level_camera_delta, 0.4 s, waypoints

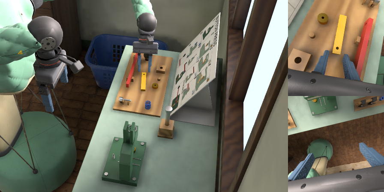R -232 751 731, 0 100 0, -19 0 -98, 110. L 30 1092 1223, -3 82 -57, -100 -1 4, 34. Base. Camera 1122, 2 72 69, 100 -3 0

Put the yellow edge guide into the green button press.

R500500500500500500500 L498500450 B500500500
